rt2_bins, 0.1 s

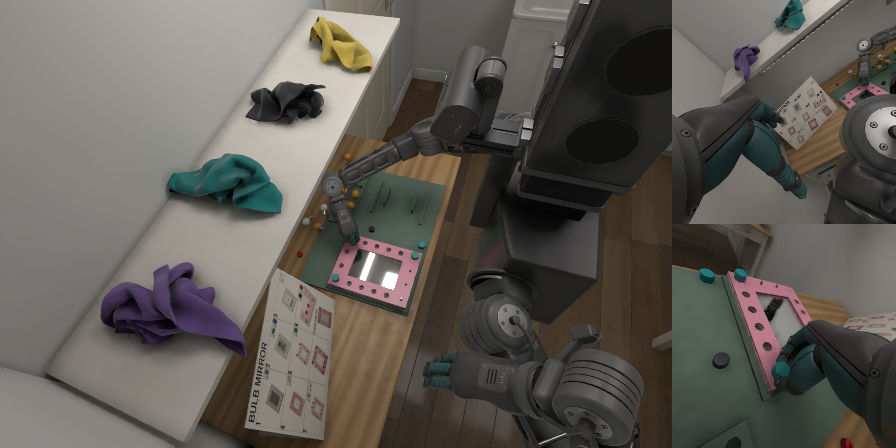R 485 -99 55, 1 -1 -100, -67 75 -1, 17, tips 14 31 124, 24 64 125, 7 63 125, -10 40 61. L 72 374 574, 0 0 -100, -100 0 0, 96, tips 15 12 123, 21 -106 124, 4 -106 125, -13 -107 122. Base. Camera 159 537 1250, 28 -47 -84, -93 -36 -11

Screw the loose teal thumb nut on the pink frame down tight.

0 128 128 128 129 128 88 249 128 128 128 128 128 128 128 128 128 128 128 127 128 128 128 128 128 128 0 128 128 128 128 128 128 128 128 128 128 128 128 128 128 128
